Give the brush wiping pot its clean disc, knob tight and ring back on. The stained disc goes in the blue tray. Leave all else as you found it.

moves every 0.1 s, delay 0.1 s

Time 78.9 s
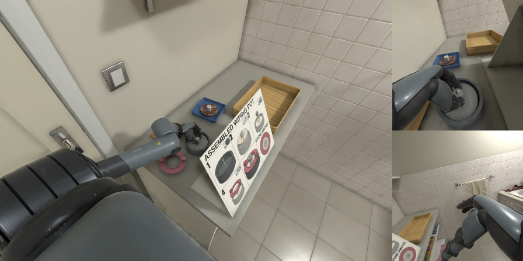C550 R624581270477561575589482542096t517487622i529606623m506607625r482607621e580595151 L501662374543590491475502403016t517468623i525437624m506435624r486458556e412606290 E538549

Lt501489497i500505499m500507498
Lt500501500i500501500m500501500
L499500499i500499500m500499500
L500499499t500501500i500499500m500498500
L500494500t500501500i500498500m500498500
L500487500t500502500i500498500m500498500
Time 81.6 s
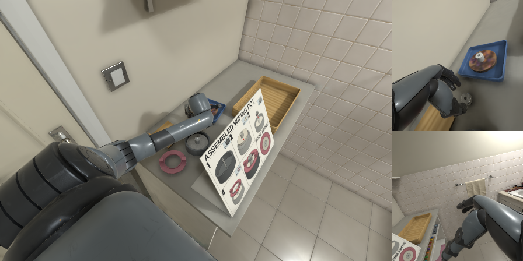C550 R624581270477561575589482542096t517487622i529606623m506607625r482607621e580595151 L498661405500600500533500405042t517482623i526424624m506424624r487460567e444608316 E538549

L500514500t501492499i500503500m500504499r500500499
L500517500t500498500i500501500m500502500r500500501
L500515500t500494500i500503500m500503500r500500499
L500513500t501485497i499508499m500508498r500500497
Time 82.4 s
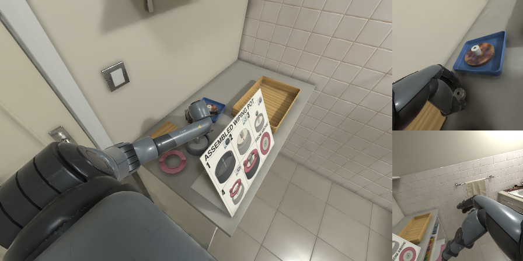C550 R624581270477561575589482542096t517487622i529606623m506607625r482607621e580595151 L498670405500600500533500405035t517478623i526427625m506427625r487460566e446609315 E538549

hold
Lt500499500
hold
Lt500494500i499506500m500505500
Lt500495500
Li499506500m500505500
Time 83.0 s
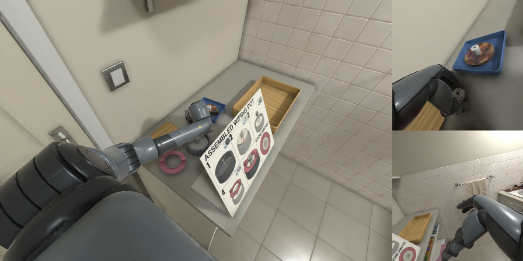C550 R624581270477561575589482542096t517487622i529606623m506607625r482607621e580595151 L498670406500600500533500405035t517479623i526428625m506427625r487460566e446609315 E538549

Lt500496500m500504500
Lt500492499i500505499m500504499r500500499
Lt501484496i499509497m500507497r500500497
L500499500t502482495i499510497m500508497
L500498500t502482495i499511497m500509497r500500497
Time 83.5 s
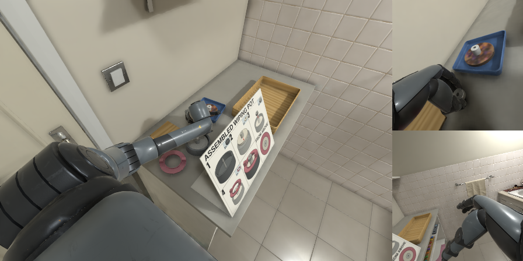C550 R624581270477561575589482542096t517487622i529606623m506607625r482607621e580595151 L498670405500600500533500405024t517474624i525433625m506433624r487460565e446609315 E538549

L500494500t502484496i499510498m500508498r500500497
L500489500t501486496m500507498r500500497
L499480500t501487497i499508498m500506498r500500497
L499470499t501490497i499507498m500505498r500500497
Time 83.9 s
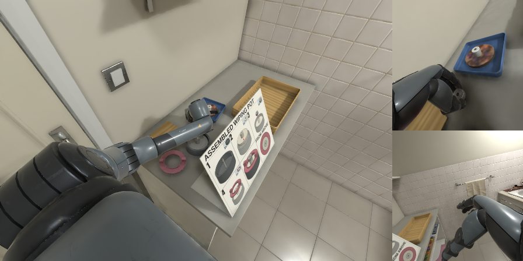C550 R624581270477561575589482542096t517487622i529606623m506607625r482607621e580595151 L498668406500600500533500405023t517474623i525434625m506433624r487460561e446609315 E538549

L500462495500502499500t501492498i500506499m500504499e486493503
L501458488500507500500t501492498i500505499m500503499r500499498
L502465476500514500500
L504482460500523500500r500499499
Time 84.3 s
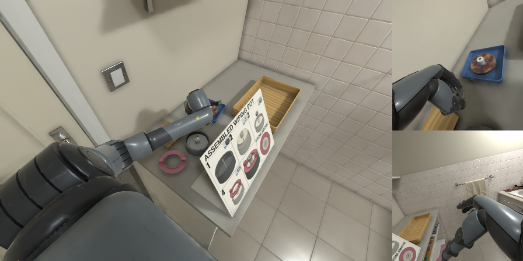C550 R624581270477561575589482542096t517487622i529606623m506607625r482607621e580595151 L498653403500600500528500404024t517475623i525434625m506433624r487459558e440607315 E538549

L505496450500529500500t501493499r500499499
L505500448500531500500r500499499
L504503455500527500500i500504499
L503509468499519500500
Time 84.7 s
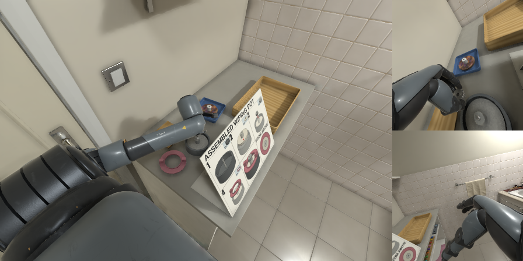C550 R624581270477561575589482542096t517487622i529606623m506607625r482607621e580595151 L500648382500600501485501401025t517475624i525434625m506433624r487458557e420604304 E538549

L503510481499512500500m500502500r500500501
L502507491499506500500t501493499
L501503496t501494499m500502499
L500501498r500500501
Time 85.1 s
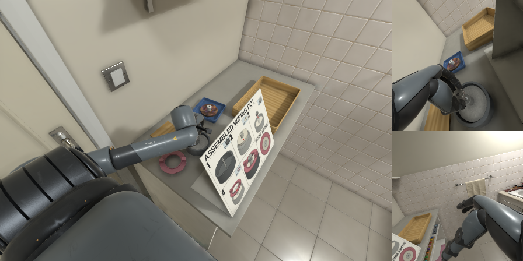C550 R624581270477561575589482542096t517487622i529606623m506607625r482607621e580595151 L501651375500600501470501405025t517475624i525434625m506433625r487458557e417603302 E538549

Lt501495499i500503499r500500502e497497502
Lm500501500r500501502
L500499501500501500500t501494499i500504499m500502500
Lt501492498i500505499m500503499
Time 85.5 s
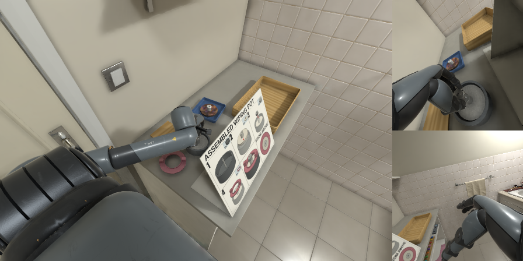C550 R624581270477561575589482542096t517487622i529606623m506607625r482607621e580595151 L501651374500600500470500405025t517475624i525433625m506433625r487458559e416602302 E538549

Lt501491498r500499498
Lt501492498
Lr500499498
L501501500t501492498i500506498
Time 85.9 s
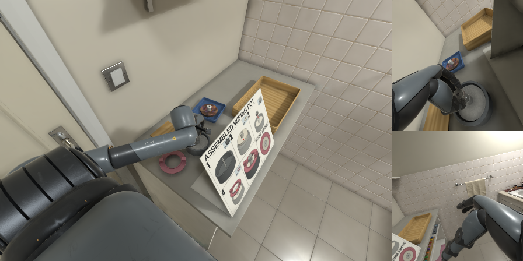C550 R624581270477561575589482542096t517487622i529606623m506607625r482607621e580595151 L501651375500600500469500405024t517474623i525433625m506433624r487458558e416602302 E538549

L502503500500500502500t501491498m500504499r500500499
L502504501t501490498
L501504501t501487497i499507498m500505498
L500505500t501486497i499508498
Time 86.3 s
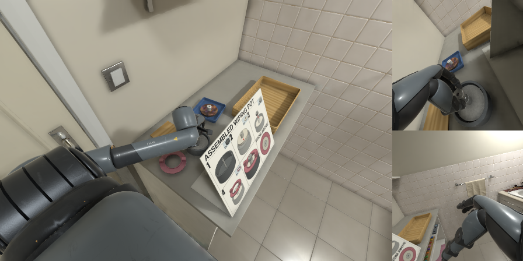C550 R624581270477561575589482542096t517487622i529606623m506607625r482607621e580595151 L502652375498600500469500405024t517474623i525434625m506433625r486458557e417603303 E538549

L499506499
L499507499
L499509500499500499500
L499500500499500500500m500506498
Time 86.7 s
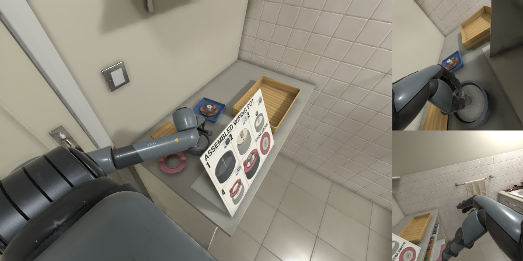C550 R624581270477561575589482542096t517487622i529606623m506607625r482607621e580595152 L502653375499600501469501405023t517474623i525434625m506434624r486458557e418603303 E538549

hold
hold
hold
hold
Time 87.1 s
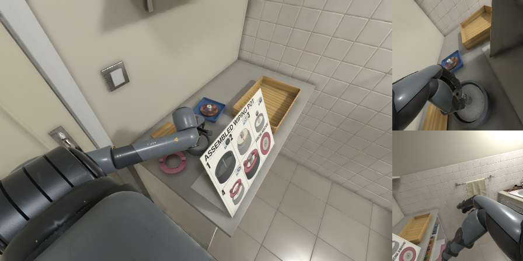C550 R624581270477562575589482542096t517487622i529606623m506607625r482607621e580595151 L501653375499600500469500405024t517474623i525434625m506434624r486458557e418603303 E538549

hold
L499497500500500501500t502487497m500504499
L499494500t501488497i499507498
L500494500
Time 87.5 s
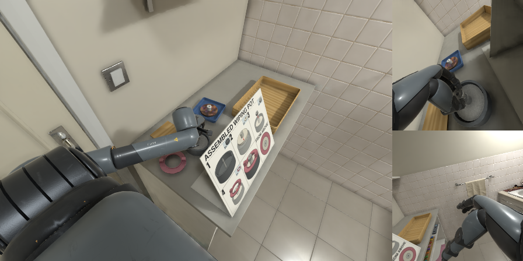C550 R624581270477562575589482542096t517487622i529606623m506607625r482607621e580595151 L501653375498600500469499405024t517474623i525434625m506434624r486458557e417603303 E538549

hold
Lt502489498
hold
Li500506499
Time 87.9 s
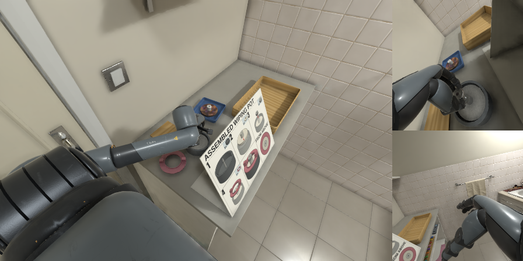C550 R624581270477561575589482542096t517487622i529606623m506607625r482607621e580595151 L501652375498600500469499405024t517474624i525434624m506434624r486458557e417603303 E538549

hold
Lt501489497m500503499
Lt500491498
Lt500492498i500506499
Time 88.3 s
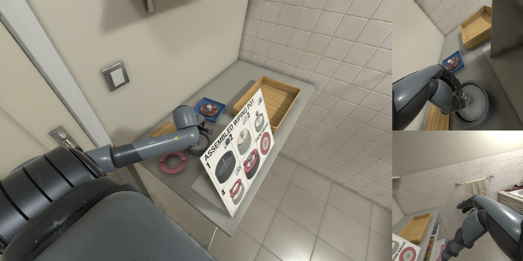C550 R624581270477561575589482542096t517487622i529606623m506607625r482607621e580595151 L501652375498600500469499405024t518474624i525433625m506434624r486458557e417603303 E538549

Lm500503499
Li500505499
L499501500502500495500t501493499m500502500
L498503500504500491500
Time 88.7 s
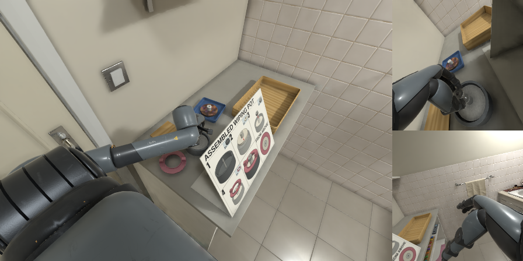C550 R624581270477561575589482542096t517487622i529606623m506607625r482607621e580595151 L501652375498600500469499405024t517474624i525434625m506433624r486458557e417603303 E538549

L498505499t501494499i500504499r500500501
L499506499501500498500m500502499
L500506500t501495499i500503499m500501499r500501502
L500506500t501496499r500501502
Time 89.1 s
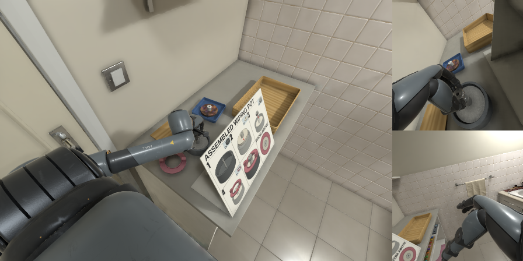C550 R624581270477561575589482542096t517487622i529606623m506607625r482607621e580595151 L501653375506600504469505405025t517475624i525433625m506433625r486458557e416604299 E538549

L500506501498500503500m500501500r500501503
L501505501496500506500t500492498i500504499m500502500r500500502
L501503501497500505500t500489497i500506498m500504499r500499499
Lt501487497i500507499
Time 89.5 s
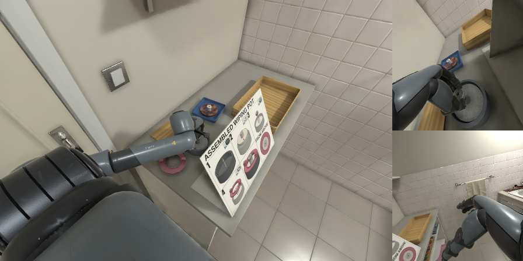C550 R624581270477561575589482542096t517487622i529606623m506607625r482607621e580595151 L501656375501600500469501405025t517475624i525434625m506434625r487459560e418604302 E538549

Lr500499497
Lt501486497m500504499
L499501500500503500500t501487497
L499501501500521501500t501488497i500506498m500503499r500500499
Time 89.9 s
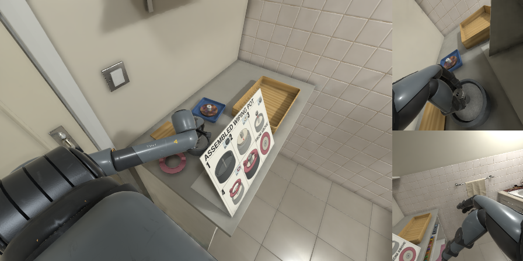C550 R624581270477561575589482542096t517487622i529606623m506607625r482607621e580595151 L501656375500600500469500405024t517475623i525434625m506434624r486457557e418604302 E538549

L500501501500540501500t500490498i500505498m500502499
L500501500500548500500t500491498
L500501500499547500500t500490498
L499501501499543500500t501487497i500506499m500504499
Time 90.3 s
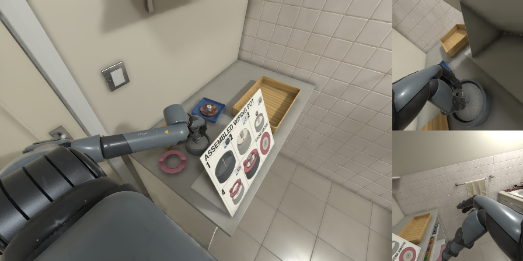C550 R624581270477561575589482542096t517487622i529606623m506607625r482607621e580595151 L502656375499600501429500430024t517475623i525434624m506434624r486457557e411591309 E538549

L498501502499539500500t502484496i499508499m500505499
L498501503500538500500
L499501503500540500500t501485496i499508498
L500501503500543500500t499488497i500507498m500504499
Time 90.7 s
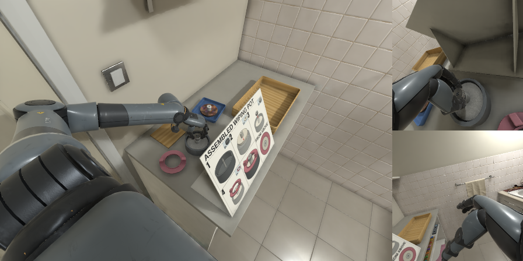C550 R624581270477561575589482542096t517487622i529606623m506607625r482607621e580595152 L501656375499600501401499483023t518474623i525433625m506434624r486457557e413575322 E538549

L501501502499547500500t499490498m500503499
L501501502499551500500t499492498i500506498m500502499
L501501502500552501500i500506499
L502501502500552501500
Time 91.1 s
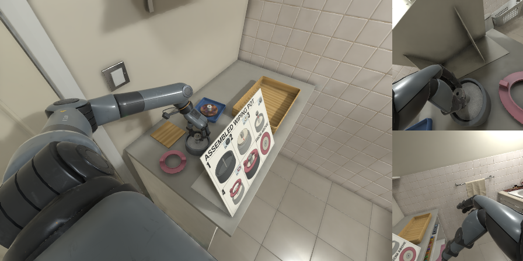C550 R624581270477561575589482542096t517487622i529606623m506607625r482607621e580595151 L501656375500600500413500550024t518474623i525433625m506433624r486457557e426581329 E538549

L502501502500553501500t499489497i499508498m500505499
L502501501500553501500t499487497i499509498
L502500501500539501500t499488497
L502500501500519501500
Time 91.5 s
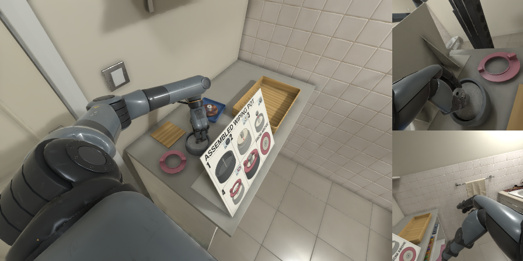C550 R624581270477561575589482542096t517487622i529606623m506607625r482607621e580595151 L501656375500600500473500596024t517473623i525433625m506433624r486457557e445583335 E538549

Lt500489497
Lt500490497i500508498
Lt500491498i500507499m500504499
Lt500496499i500503499m500502499
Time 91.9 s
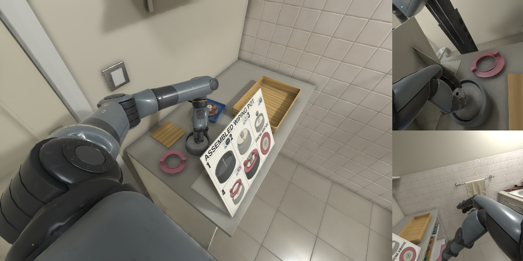C550 R624581270477561575589482542096t517487622i529606623m506607625r482607621e580595151 L502656375500600500489500599024t517473623i525433625m506433625r486457557e449583336 E538549

Lt500499500i500499500m500499500
L502499501500499500500t500501500
L502499500500497500500t500501500i500499500m500498500
L501500500501484500500t500502500i500498500m500498500
L500500500501465500500t500503500i500497500m500497500e471498494
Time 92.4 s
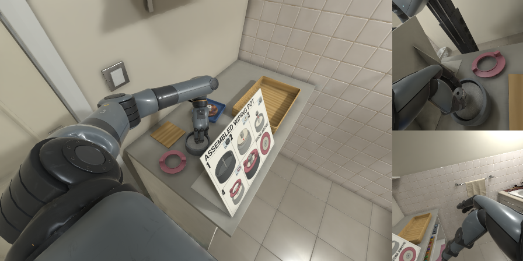C550 R624581270477561575589482542096t517487622i529606623m506607625r482607621e580595151 L502656375500600500487500599027t517475623i526430625m506432625r486457557e449583336 E538549

L499500500500453499500t500505500i500496499m500496500r500501504
L498500500500449499500t500503500r500501505
L498500500500448499500i500499500r500501505
L499499500500448499500t499501500r500501505
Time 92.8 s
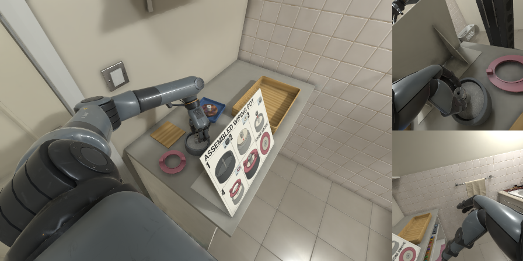C550 R624581270477561575589482542096t517487622i529606623m506607625r482607621e580595151 L502656375499600501432499573035t517479623i526426625m506427625r487458560e434582332 E538549

L500499499500450499500i500501500r500501505e460484481
L500500499500452499500
L500500498500455499500
L500500498501460498500r500500501e478498482
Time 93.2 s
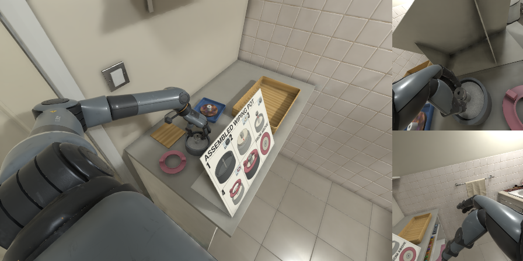C550 R624581270477561575589482542096t517487622i529606623m506607625r482607621e580596151 L501656376498600500400498499036t517480623i526427625m506427625r487460566e414575323 E538549

L501500498501462498500e484515478
L501500497500460499500
L502499498500458499500
L501500499501455500500
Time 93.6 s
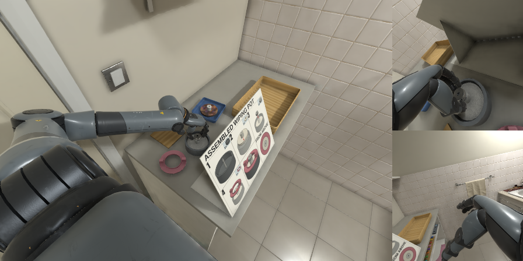C550 R624581270477561575589482542096t517487622i529606623m506607625r482607621e580595151 L501656375499600499413499450036t517480623i526427625m506427625r487460567e410581315 E538549

L500500500501451500500
L500500501502456500500
L500500501502476501500
L500500500501492501500
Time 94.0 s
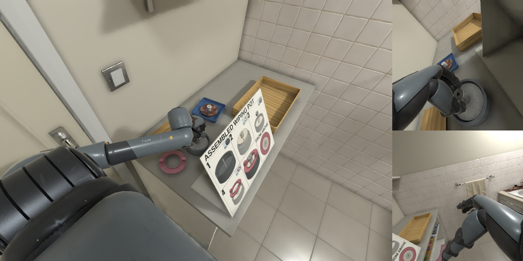C550 R624581270477562575589482542096t517487622i529606623m506607625r482607621e580595151 L501656375501600500463500407036t517480623i526427625m506427625r487460567e415601304 E538549

hold
hold
hold
L501501500t500499500i500502500m500502500
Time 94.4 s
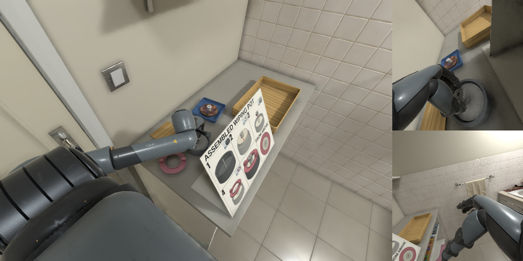C550 R624581270477562575589482542096t517487622i529606623m506607625r482607621e580595151 L501656375500600500470500405036t517480623i526427625m506427625r487460567e417603303 E538549

L501502500t500495500i500505500m500505500
L500501500500502500500m500505500
L499500500500507500500t500496500i500505500m500505500
L499500500500524500500i500501500m500501500
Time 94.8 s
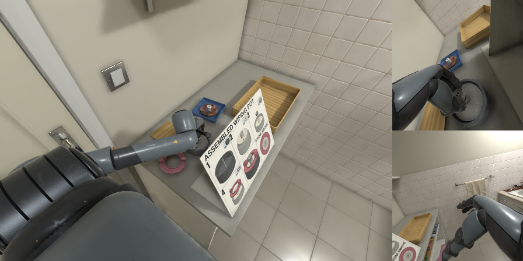C550 R624581270477561575589482542096t517487622i529606623m506607625r482607621e580595151 L501656375500600500468500405029t517477623i526431625m506431625r487460567e417603303 E538549

L500501500500541500500t501486496i500506498m500506497r500500498
L500501500499546500500t503473491i499513496m500512495r500500497
L500500501499545500500t504469488i499515495m500514494
L500499502500542500500t503471489r500500497
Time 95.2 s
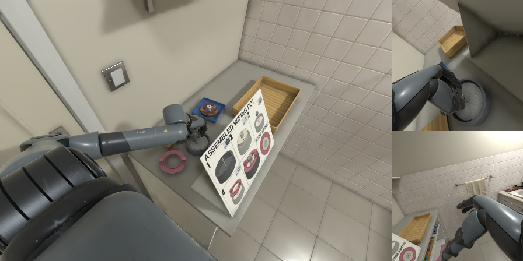C550 R624581270477561575589482542096t517487622i529606623m506607625r482607621e580595151 L501657375499600500427499432023t517473623i525433624m506434624r487459565e410589310 E538549

L499499502500538500500i499516495m500514494r500500497e509467527
L499499503500536500500t503474491i499514496m500513495r500500497
L500499503500540500500t502477492i499513496m500511496r500500497
L501499503500545500500t502479494i499511497m500510497
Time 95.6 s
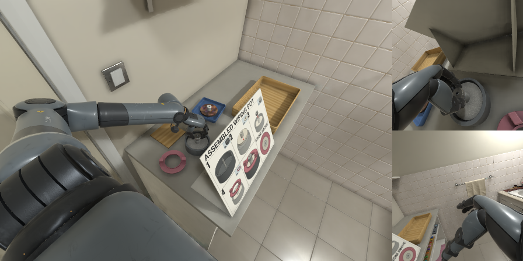C550 R624581270477561575589482542096t517487622i529606623m506607625r482607621e580595151 L501656375499600500401499484022t517472623i525433624m506434624r487459561e413574322 E538549

L501499503499548500500t501482494i499510497m500509497r500499497
L502499502499550500500t501483496i499510498m500508498
L502499502500552500500t500485496i499509498r500499498
L502499501500553500500r500499499
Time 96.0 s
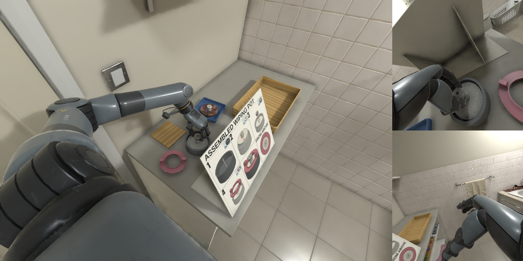C550 R624581270477562575589482542096t517487622i529606623m506607625r482607621e580595151 L501656375500600500414499551023t517473623i525433624m506434624r487459558e426580329 E538549

L502500501500553501500t500486496m500507497r500499499
L502500501500552501500t500487497i499508498
L502499501500538501500t500488497m500506498
L502499500500518501500
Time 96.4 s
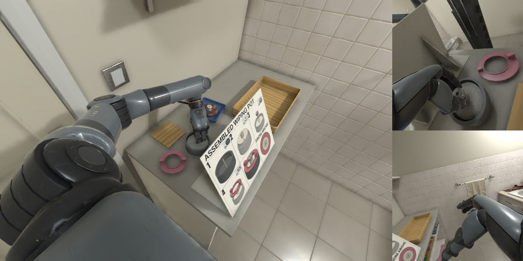C550 R624581270477562575589482542096t517487622i529606623m506607625r482607621e580595151 L501656375501600500474500597023t517473623i525433625m506433624r486458557e445583335 E538549

Lt500487497m500507498
hold
Lt500488497m500506498
Lt500494499i500504499m500503499
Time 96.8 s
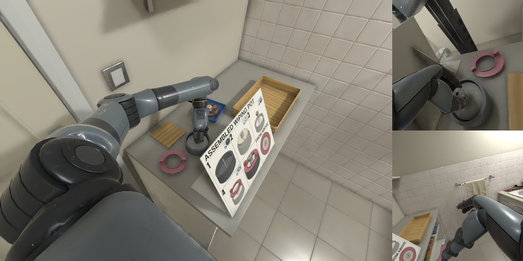C550 R624581270477562575589482542096t517487622i529606623m506607625r482607621e580595151 L502656375500600500489500599024t517473623i525433625m506433624r486457556e449583336 E538549

L502498500t501500500i500499500m500499500
L501498500500499500500t500501500
L501499500500497500500t500501500i500498500m500498500
L501499500500484500500t499502500i500498500m500498500e489497499
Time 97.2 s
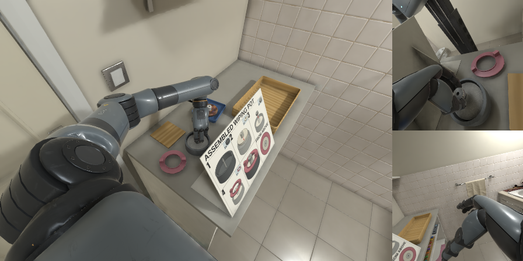C550 R624581270477562575589482542096t517487622i529606623m506607625r482607621e580595151 L502656375500600500489500599027t518475624i526431625m506432625r486457556e449583336 E538549

L500499500500465500500t500503500i500497500m500497500
L499500500500452500500t500504500i500496500m500497500
L498500500500449499500i500498500m500497500r500501502
L498500500500448499500r500501505
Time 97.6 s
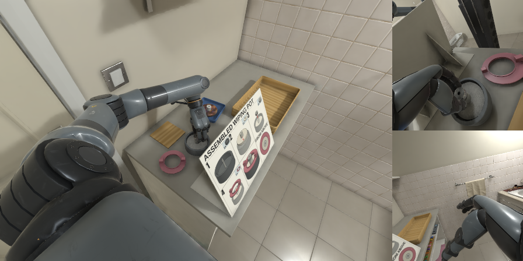C550 R624581270477561575589482542096t517487622i529606623m506607625r482607621e580595151 L502656375499600500447499585033t517478624i526428625m506429625r486457556e438582334 E538549

L499500500500448499500r500501505e454487480
L500499499500450499500r500501506
L499500499500454499500r500501505
L499500499500457499500r500501504
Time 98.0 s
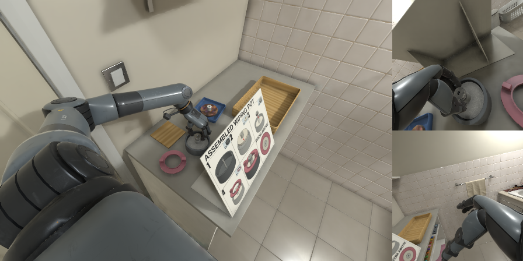C550 R624581270477561575589482542096t517487622i529606623m506607625r482607621e580595151 L501656375499600500403499525036t517480624i526427625m506427625r487459562e420578326 E538549

L500500498500459499500e479497483
L502500497501462499500r500500501e483521474
L502500497501461499500e489538468
L501500499501457499500
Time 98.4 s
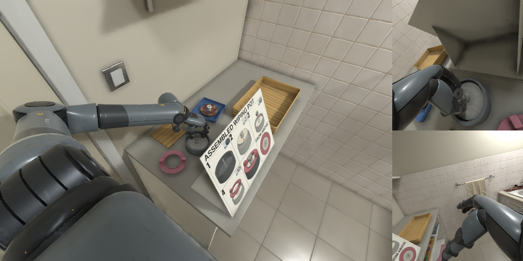C550 R624581270477561575589482542096t517487622i529606623m506607625r482607621e580595151 L501656375499600499406498466036t517480624i526427625m506427625r487460566e411578318 E538549

L500500500501454499500
L500500501501451500500
L499500501501455500500
L500499500501473500500
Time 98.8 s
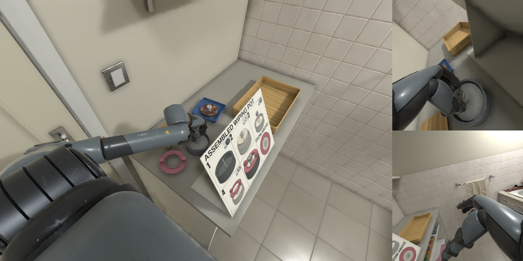C550 R624581270477562575589482542096t517487622i529606623m506607625r482607621e580595151 L501656375500600499447499415036t517480624i526427625m506427625r487460566e414598305 E538549

hold
L500500500501498501500
hold
hold
